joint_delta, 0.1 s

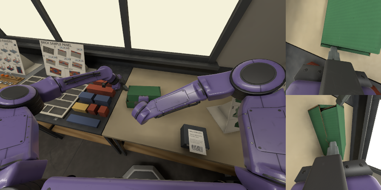R joints 117 11 58 118 -105 -86 55, 498 8 931, 77 1 -63, 63 0 77, 0. L joints 100 38 65 79 -48 -54 -50, 634 136 887, 24 -45 -86, -96 0 -27, 0. Torso joints 713. Base. Head 2 50. Camera 125 2 1425, 65 2 -76, 3 -100 0

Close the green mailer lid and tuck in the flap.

R516538547436601556336500 L494493497492499498498500 T499 B500500500 E500500
